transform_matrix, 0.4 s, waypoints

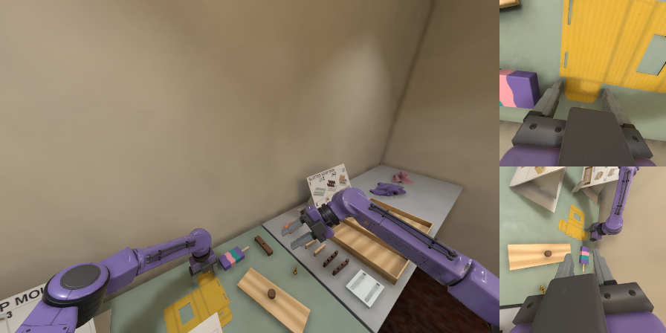R 544 -109 1170, -7 78 -62, 36 60 71, 38. L 606 212 876, 0 0 -100, -59 80 0, 77. Base. Camera 143 3 1587, 92 3 -39, 4 -100 0
right matrix: -0.930 0.361 -0.066 0.544 0.178 0.602 0.779 -0.109 0.321 0.713 -0.624 1.170; gripper: 0.038
left matrix: -0.804 -0.595 -0.002 0.606 -0.595 0.804 0.001 0.212 0.001 0.002 -1.000 0.876; gripper: 0.077
base: 0.000 0.000 0.000

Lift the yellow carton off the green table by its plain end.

left matrix: -0.804 -0.595 -0.002 0.607 -0.595 0.804 0.001 0.211 0.001 0.002 -1.000 0.870
